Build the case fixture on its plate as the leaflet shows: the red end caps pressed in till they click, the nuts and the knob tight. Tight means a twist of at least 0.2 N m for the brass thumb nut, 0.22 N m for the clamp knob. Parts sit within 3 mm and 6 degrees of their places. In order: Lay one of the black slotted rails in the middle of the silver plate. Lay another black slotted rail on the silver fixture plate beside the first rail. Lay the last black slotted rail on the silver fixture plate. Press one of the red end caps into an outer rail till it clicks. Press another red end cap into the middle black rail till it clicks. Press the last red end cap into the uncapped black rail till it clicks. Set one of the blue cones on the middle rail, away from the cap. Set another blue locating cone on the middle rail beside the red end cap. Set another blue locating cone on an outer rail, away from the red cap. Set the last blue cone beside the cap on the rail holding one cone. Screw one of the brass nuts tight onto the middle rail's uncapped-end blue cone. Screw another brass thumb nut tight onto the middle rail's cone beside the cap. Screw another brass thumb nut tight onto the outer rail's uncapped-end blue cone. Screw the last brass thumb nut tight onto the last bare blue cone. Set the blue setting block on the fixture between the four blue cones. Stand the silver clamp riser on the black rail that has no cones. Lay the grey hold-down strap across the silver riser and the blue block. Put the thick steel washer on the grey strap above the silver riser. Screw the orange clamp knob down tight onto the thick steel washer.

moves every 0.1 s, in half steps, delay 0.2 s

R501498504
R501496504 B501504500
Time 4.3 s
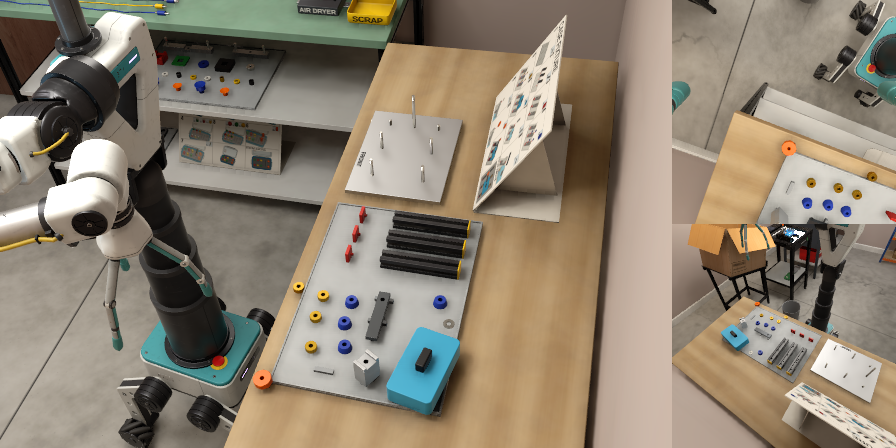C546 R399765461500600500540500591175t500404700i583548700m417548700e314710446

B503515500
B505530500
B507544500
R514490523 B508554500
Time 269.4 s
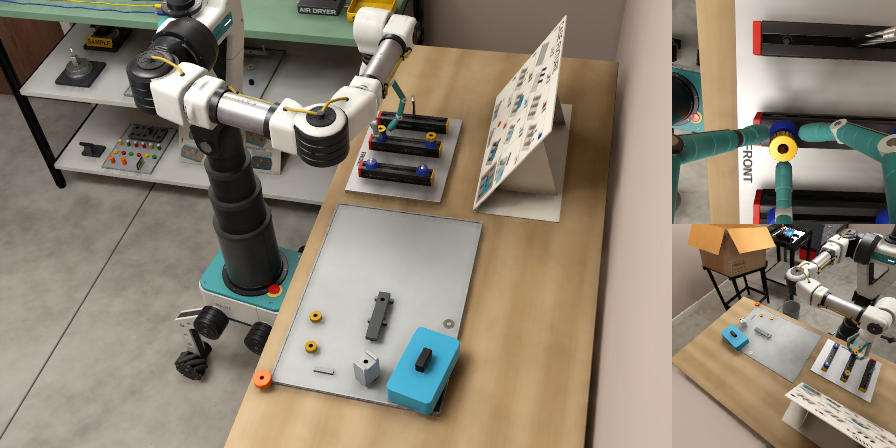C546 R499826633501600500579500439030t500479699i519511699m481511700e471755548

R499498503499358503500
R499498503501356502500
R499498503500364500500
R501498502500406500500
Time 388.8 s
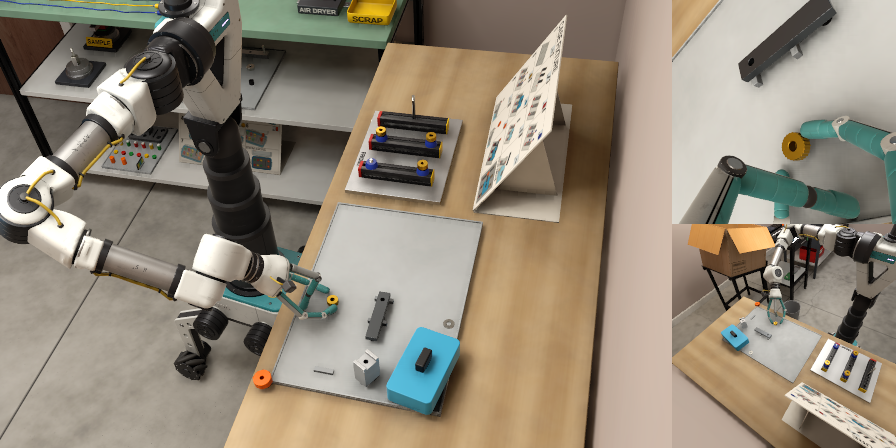C546 R468837515567572519431570481061t500553654i522511699m470514700e337752509

R508460506491500535500i499501500m508500499
R515460505488500544500m504500499
R517462505486502551500
R519462506483500555500
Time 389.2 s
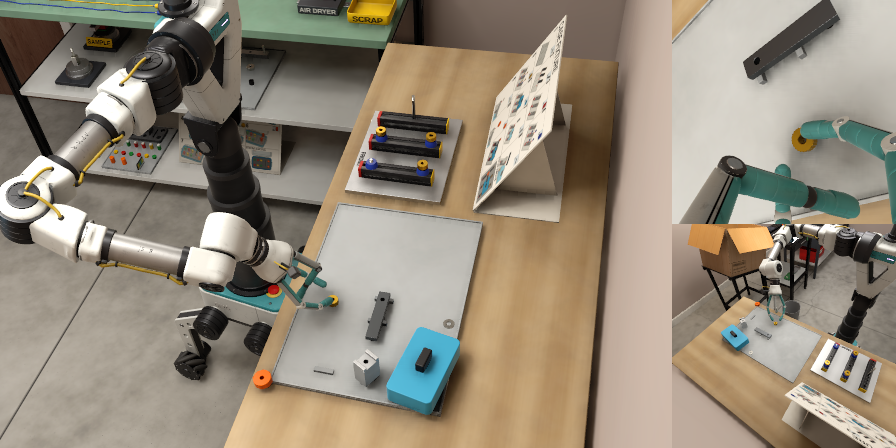C546 R468831515556581516422558478056t500553654i521511699m478512700e339751507

R519462506483500555500
R520462508483500555500
R518464509484502552500e636478471
R516470509488500544500e619472482
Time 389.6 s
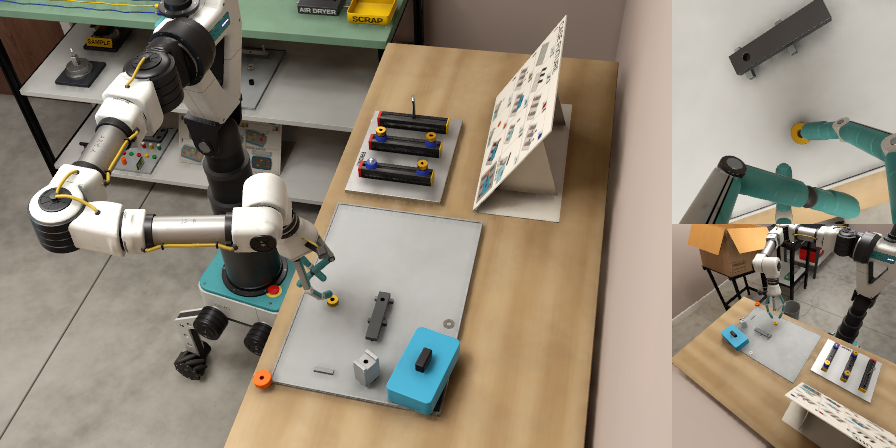C546 R469826515528596508408529474055t500553654i521512699m479512700e358749500

R511478507490500533500e590476492
R506484504493500522500e556490497
Re527498499
hold
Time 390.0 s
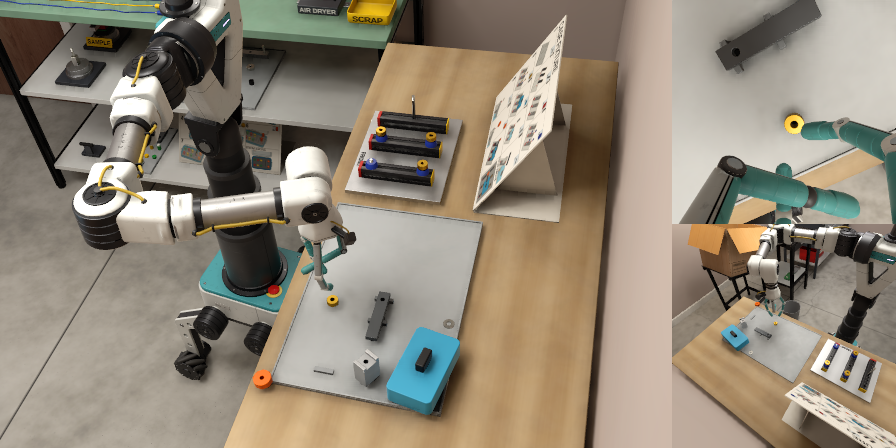C546 R470822516503600501404503473055t500553654i521512699m479512700e380745496

hold
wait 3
R499500503
hold
hold
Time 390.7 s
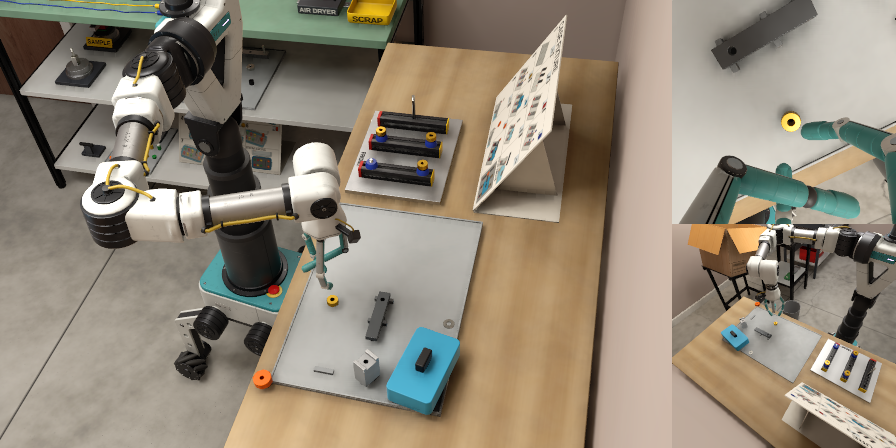C546 R470821515500600500404500473055t500553654i521512699m479512700e384745496

hold
Rt500473526i493496500m507496500
Rt500429545i498499501m502499500
Rt500436537i504503500m496502500
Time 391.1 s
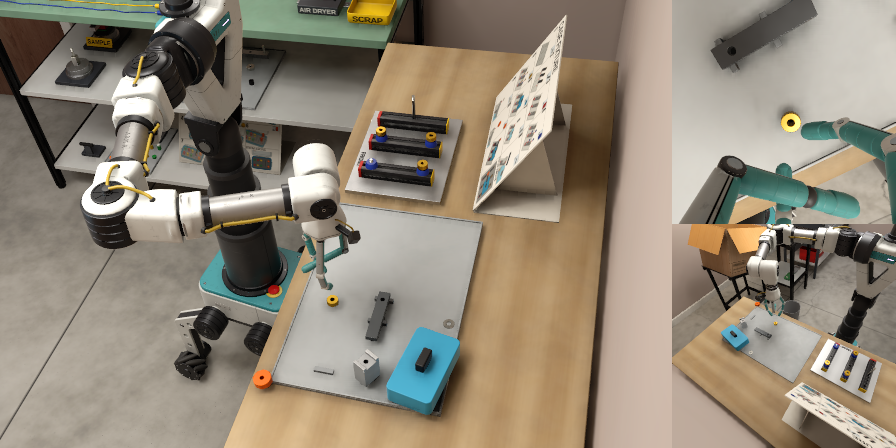C546 R470822515500600500404500473054t500553654i521512699m479512700e383745496

Rt500452518i510506500m490506500
Rt500476504
hold
hold
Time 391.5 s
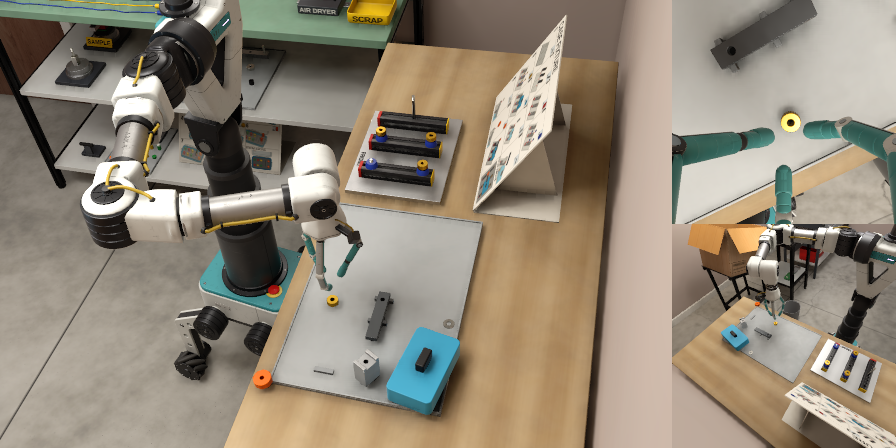C546 R470822515500600500404500473038t500480698i524514699m475514700e383745496

hold
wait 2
R499496503500490500500t500505500i496498500m505497500
R497496503500478500500t500508498i490494498m510494498
R497498503500462500500t500502500i499499500m502499500
